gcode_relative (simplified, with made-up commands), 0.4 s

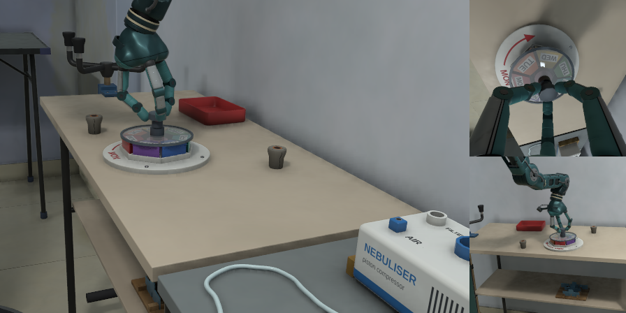R 454 210 88, 25 7 -97, 92 28 26, 28, tips 0 -21 151, 19 11 152, -20 11 152. Base. Camera 967 -666 338, -35 88 -31, 92 39 5

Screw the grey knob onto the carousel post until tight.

G91 G1 X0.1 Y0.7 Z-0.1 A0.1 B-0.1 C-48.4 S13.1
